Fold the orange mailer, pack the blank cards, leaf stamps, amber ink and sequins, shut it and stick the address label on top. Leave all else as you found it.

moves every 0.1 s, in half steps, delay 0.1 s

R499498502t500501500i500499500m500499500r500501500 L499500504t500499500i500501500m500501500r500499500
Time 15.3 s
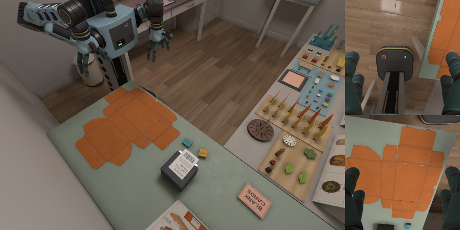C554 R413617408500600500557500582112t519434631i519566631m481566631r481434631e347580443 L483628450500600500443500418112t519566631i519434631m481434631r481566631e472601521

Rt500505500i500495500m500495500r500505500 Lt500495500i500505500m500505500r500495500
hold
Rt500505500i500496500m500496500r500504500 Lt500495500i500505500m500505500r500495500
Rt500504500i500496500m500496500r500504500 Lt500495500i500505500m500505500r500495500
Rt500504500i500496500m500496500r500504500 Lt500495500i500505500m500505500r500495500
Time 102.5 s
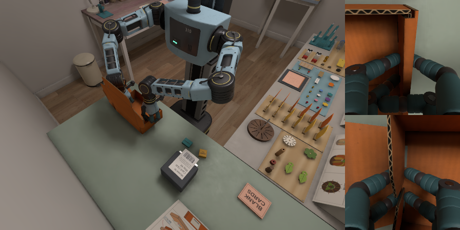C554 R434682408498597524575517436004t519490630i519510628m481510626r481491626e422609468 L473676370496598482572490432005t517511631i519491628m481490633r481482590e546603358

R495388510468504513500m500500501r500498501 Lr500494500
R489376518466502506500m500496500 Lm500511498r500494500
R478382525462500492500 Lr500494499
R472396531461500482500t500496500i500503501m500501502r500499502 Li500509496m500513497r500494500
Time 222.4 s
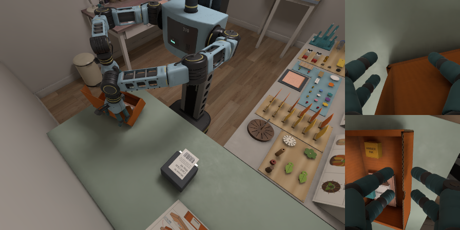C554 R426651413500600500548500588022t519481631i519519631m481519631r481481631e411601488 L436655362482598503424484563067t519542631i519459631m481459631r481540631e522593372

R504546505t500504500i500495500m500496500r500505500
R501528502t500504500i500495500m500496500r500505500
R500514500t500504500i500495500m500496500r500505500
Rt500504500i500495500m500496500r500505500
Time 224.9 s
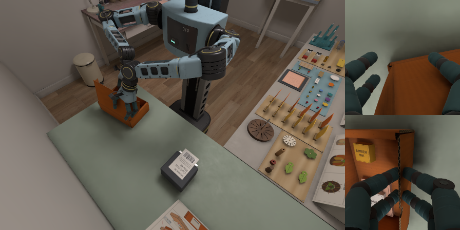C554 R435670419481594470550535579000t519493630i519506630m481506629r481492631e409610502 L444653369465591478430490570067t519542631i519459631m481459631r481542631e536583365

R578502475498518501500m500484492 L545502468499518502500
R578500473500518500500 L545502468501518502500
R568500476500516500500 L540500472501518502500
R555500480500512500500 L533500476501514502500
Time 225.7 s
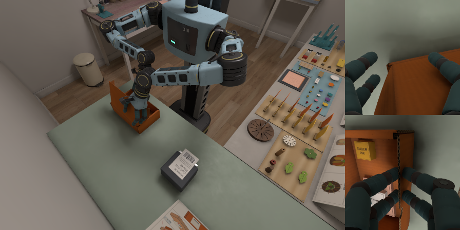C554 R455671412475593472563537568000t519492630i519506630m481506629r481492631e415615480 L455653362460590483443491582067t519542631i519459631m481459631r481542631e550584360

hold
L502500499501500502500
Rr500526484
L502498499
L507482504
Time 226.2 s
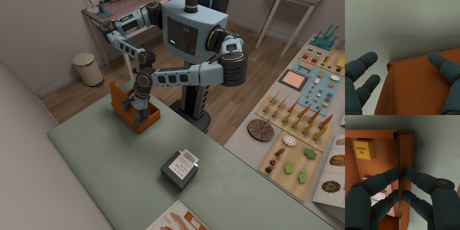C554 R456671412475593473563537568000t519493630i519506630m481506629r481492631e415615480 L456653362461590483444491582067t519542631i519459631m481459631r481542631e551584360

L513464509
R501500502 L516448512
L517442516
L517438516
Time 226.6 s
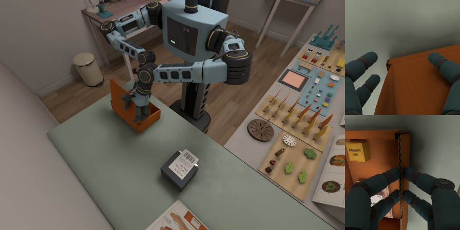C554 R456671411475593472563537568000t519493630i519506630m481506629r481493631e415615480 L458647363460590483444491582067t519542631i519459631m481459631r481542631e553582360

L517436516
L520430517
Rt500513494i500475485m500482490r500524485 L523424516
L536426508
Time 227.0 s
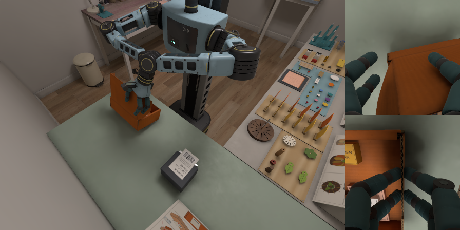C554 R456671412475593472563537568000t519493629i519507631m481507630r481494630e415615480 L461636365460590483444491582067t519542631i519459631m481459631r481542631e557578361

L549434496e550480506
L565450481t500501500i500498500m500498500r500501500
L573462470
L555478475
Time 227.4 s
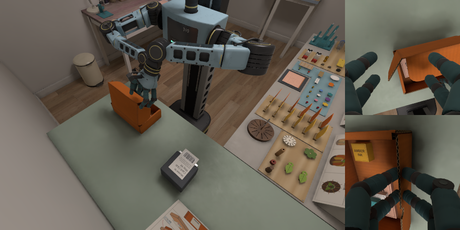C554 R456671412475593472563537568000t519492630i519506630m481506629r481493631e415615480 L469625364460590483444491582068t519542631i519458631m481458631r481542631e566574362

hold
hold
hold
hold
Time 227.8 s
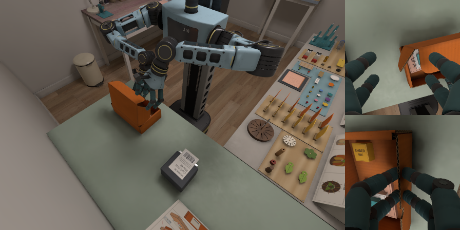C554 R456671412475593473563537568000t519492630i519506630m481506629r481493631e415615480 L475623361460590483444490582070t519543631i519457631m481457631r481543631e573576362

Rt500515492i500477486m500483491
hold
hold
L499500502
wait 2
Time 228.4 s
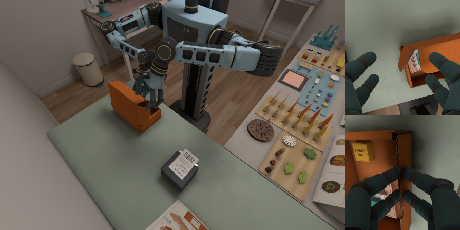C554 R456671412475593473563537568000t519492630i519506630m481506629r481493631e415615480 L474623361460590483444490582070t519543631i519457631m481457631r481543631e573576362

hold
Le498512494
Le494538485
Le489564478
Le485576477
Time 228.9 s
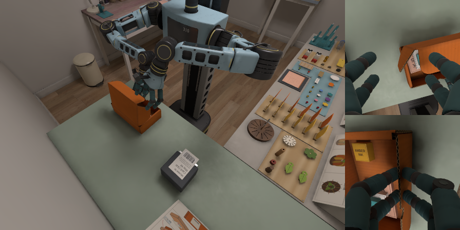C554 R456671412475593472563537568000t519492630i519506630m481506629r481493631e415615480 L474623361460590483444490582070t519543631i519457631m481457631r481543631e572578361

Le482580480
Le481580485
Le472582489
Re500502500 Le469582494
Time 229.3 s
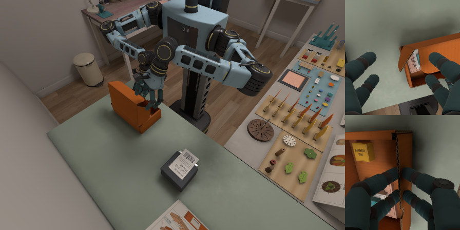C554 R456671412475593473563537568000t519492630i519506630m481506629r481493631e415615480 L474623361460590483444490582070t519543631i519457631m481457631r481543631e570591357

Le466584499
L499498502498500501500e457584504
L500498506501500502500t500495500i500505500m500505500r500496500e459588510
L500506523511494516500t500488500i500513500m500512500r500489500e489582512
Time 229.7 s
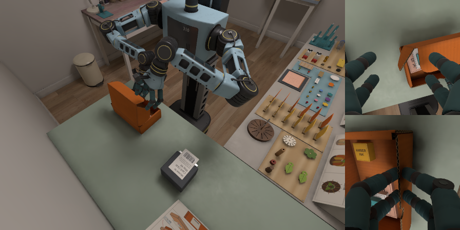C554 R456671412475593472563537568000t519492630i519506630m481506629r481493631e415615480 L474623361460590483444490582070t519543631i519457631m481457631r481543631e564606357

R501500502 L500514544525488534500t500488500m500512500r500489500e529570514
L501520560532484547500t500488500i500512500m500512500r500488500e565564516
L503522568538484551500t500490500i500511500m500512500r500488500
L503522566539484553500t500494499i500509499m500509499r500491498
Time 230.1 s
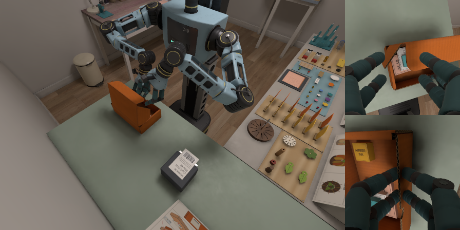C554 R456671412475593473563537568000t519492630i519506630m481506629r481493631e415615480 L474625369443582492443468575043t519529631i519470631m481470631r481531632e567619359

L503524560540484553500t500497500i500503500m500503500r500496499
L504524541539486553500t500494499i500508498m500508498r500491498
Rm500484492 L504522520539486553500t500486496i500520493m500520493r500479493
L504522501539486553500t500498500i500504500m500504500r500496500
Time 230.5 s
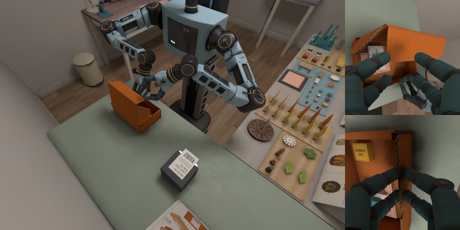C554 R456671412475593472563537568000t519492630i519506630m481506629r481493631e415615480 L474629378420560503452434558028t519522630i519478630m481478630r481522630e584628365

L504522493538484551500t500504502i500495502m500495502r500505502
L503524489538484551500
L503522489537484549500t500504501
L504516491528488538500
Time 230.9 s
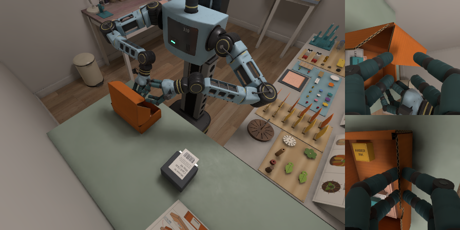C554 R456671412475593472563537568000t519492630i519506630m481506629r481493631e415615480 L474632376405531505472411536028t519522631i519479631m481479631r481521631e600630374

Lm500499500
L502502499
hold
hold
